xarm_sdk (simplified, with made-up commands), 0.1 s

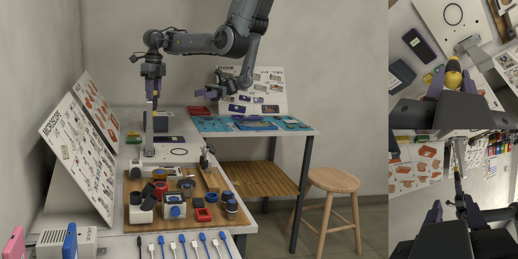R 313 -113 190, 42 91 -6, -91 42 0, 46. L 424 168 228, -2 3 -100, 26 97 3, 32. Base. Camera -113 1353 515, 28 -91 -31, -95 -31 5
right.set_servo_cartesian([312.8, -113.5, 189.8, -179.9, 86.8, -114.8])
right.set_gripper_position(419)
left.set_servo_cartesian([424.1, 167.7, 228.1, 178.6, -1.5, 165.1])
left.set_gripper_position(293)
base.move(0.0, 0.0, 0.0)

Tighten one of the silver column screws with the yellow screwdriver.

right.set_servo_cartesian([312.9, -113.6, 190.0, -179.9, 86.7, -114.9])
left.set_servo_cartesian([430.2, 183.7, 226.8, 178.1, -1.4, 173.5])
left.set_gripper_position(203)
base.move(0.0, 0.2, 0.0)
